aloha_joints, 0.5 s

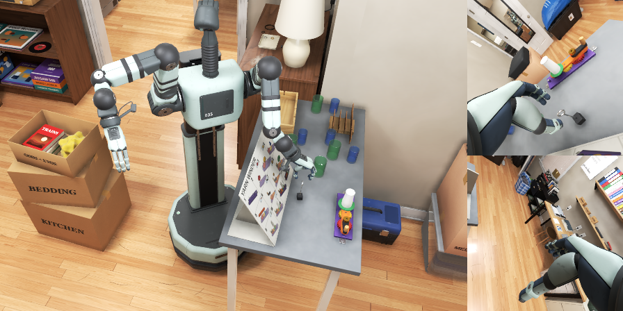R joints 157 -9 -81 109 -76 -27 -11, 382 -412 405, 0 0 -100, 100 0 0, 81, tips 13 -10 103, 18 89 104, 3 90 105, -11 90 102. L joints 140 -12 10 118 36 -14 75, 459 255 144, 1 1 -100, -33 -94 -1, 41, tips 13 -12 105, 20 -67 106, 5 -66 106, -8 -34 55. Torso joints 756. Base. Camera 1402 -415 1382, -66 25 -71, 35 94 1
[2.445, -0.203, 0.173, 2.065, 0.629, -0.239, 1.305, 0.51, 0.013, -0.012, 0.105, 0.020, -0.067, 0.106, 0.005, -0.066, 0.106, -0.008, -0.034, 0.055, 2.739, -0.149, -1.413, 1.896, -1.326, -0.463, -0.192, 1.00, 0.013, -0.010, 0.103, 0.018, 0.089, 0.104, 0.003, 0.090, 0.105, -0.011, 0.090, 0.102, 0.756, 0.000, 0.000, 0.000]

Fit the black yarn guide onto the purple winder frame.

[2.335, -0.205, 0.160, 2.044, 0.631, -0.174, 1.364, 0.29, 0.013, -0.023, 0.103, 0.020, -0.056, 0.105, 0.005, -0.055, 0.105, -0.008, -0.034, 0.055, 2.740, -0.149, -1.414, 1.897, -1.326, -0.463, -0.193, 1.00, 0.013, -0.010, 0.103, 0.018, 0.089, 0.104, 0.003, 0.090, 0.105, -0.011, 0.090, 0.102, 0.756, 0.000, 0.000, 0.000]
